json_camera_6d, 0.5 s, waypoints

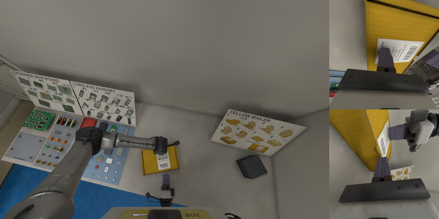R 10 405 734, 3 -81 59, -4 -59 -81, 0. L -16 277 785, 3 52 86, 17 84 -51, 0. Base. Head 0 69. Camera 920, 0 -36 -93
{"right": {"position": [0.010, 0.405, 0.734], "rotation": [-0.999, -0.002, 0.047, -0.037, -0.587, -0.809], "gripper": 0.000}, "left": {"position": [-0.016, 0.277, 0.785], "rotation": [0.986, -0.158, 0.062, 0.167, 0.841, -0.515], "gripper": 0.000}, "base": [0.000, 0.000, 0.000], "head": [0.001, 1.199]}

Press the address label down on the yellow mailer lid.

{"right": {"position": [0.005, 0.405, 0.768], "rotation": [-0.985, 0.158, -0.065, -0.044, -0.603, -0.796], "gripper": 0.000}, "left": {"position": [-0.016, 0.277, 0.787], "rotation": [0.985, -0.159, 0.062, 0.168, 0.841, -0.514], "gripper": 0.000}, "base": [0.000, 0.000, 0.000], "head": [0.003, 1.197]}
